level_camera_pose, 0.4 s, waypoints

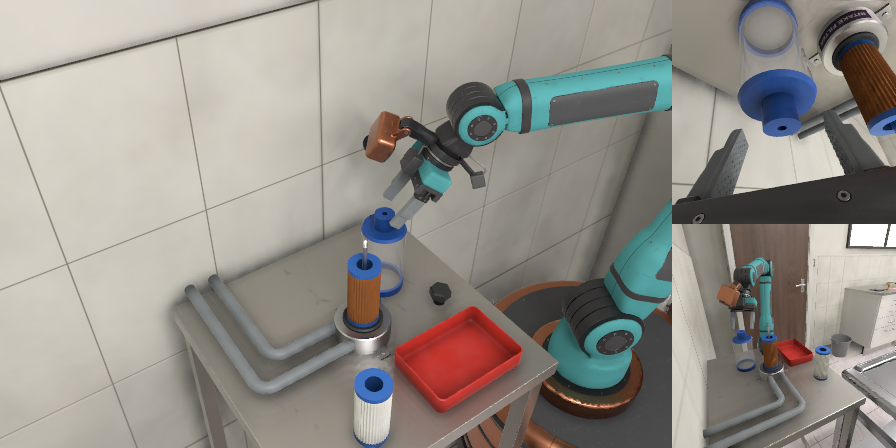R 102 736 910, -56 83 -5, 9 0 -100, 71. Camera 928, 0 65 76, 100 0 0
R526684477444583495509500400071

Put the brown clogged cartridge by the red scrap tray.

R525676458446583487523500403088
